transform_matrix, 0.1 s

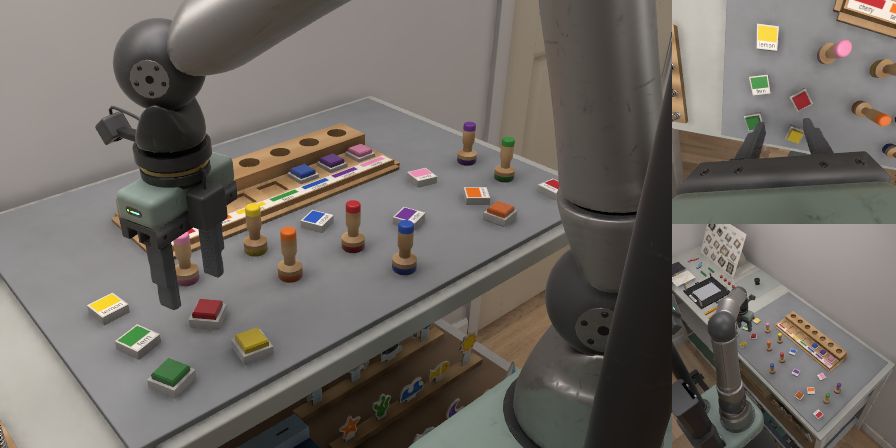R 328 292 952, 0 -1 -100, 31 -95 1, 54. Camera -229 556 1371, 67 -54 -51, -64 -77 -1
matrix: 0.951 0.309 0.001 0.328 0.309 -0.951 -0.006 0.292 -0.001 0.006 -1.000 0.952; gripper: 0.054

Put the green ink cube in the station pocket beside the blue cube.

matrix: 0.937 0.350 0.000 0.302 0.350 -0.937 0.003 0.329 0.002 -0.003 -1.000 0.941
